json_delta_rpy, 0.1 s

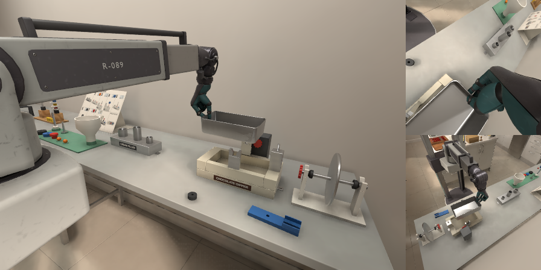R 656 -143 238, 8 -53 -84, 10 84 -53, 0, tips 16 42 120, 23 57 122, 6 55 121, -8 29 70, -16 30 62. Base. Camera -76 -400 416, 89 34 -31, 36 -93 3

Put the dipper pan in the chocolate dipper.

{"arm": {"position": {"x": 1.2, "y": -10.9, "z": -8.5}, "rotation": {"roll": 0.2, "pitch": 0.5, "yaw": 0.2}}}
